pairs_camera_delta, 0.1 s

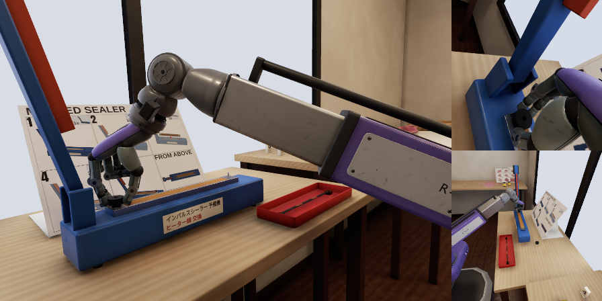R -191 82 504, 4 99 14, -100 3 8, 22, tips 14 29 121, 24 66 123, 6 65 122, -8 31 78, -18 32 70. Base. Camera 236, -4 -99 -13

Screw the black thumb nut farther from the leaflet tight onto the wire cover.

position x=-1 y=-1 z=-2 rotation rx=+1.0 ry=+28.7 rz=+4.3 grip=-17 thumb thumb_x=+3 thumb_y=+20 thumb_z=-7 index index_x=-2 index_y=-9 index_z=-2 middle middle_x=-1 middle_y=-8 middle_z=-3 ring ring_x=+0 ring_y=-1 ring_z=-4 little little_x=+2 little_y=-1 little_z=-3 | base forward=+0 left=+0 turn_left=+0.0
